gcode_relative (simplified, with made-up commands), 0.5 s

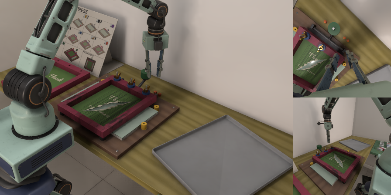R 572 -82 953, 1 0 -100, 80 -59 1, 31. Base. Camera -386 -770 1621, 66 50 -56, 62 -79 3

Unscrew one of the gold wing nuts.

G91 G1 X-43.5 Y0.4 Z-24.9 A0.0 B0.0 C-30.6 S31.2
